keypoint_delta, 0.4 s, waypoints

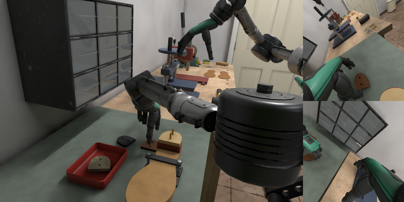R 170 124 807, 0 100 0, -94 0 33, 96, tips 15 -12 123, 21 106 124, 4 106 125, -13 107 122, -28 104 102. L 18 350 609, 2 100 1, -19 1 -98, 74, tips 15 -2 125, 24 -91 125, 6 -91 125, -10 -40 66, -21 -39 60. Base. Camera 400, 2 36 93, 100 -5 0

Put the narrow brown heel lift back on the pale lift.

R500500500 L500510500486500499514500501t500500500i500500500m500499500l500500500 B501500500
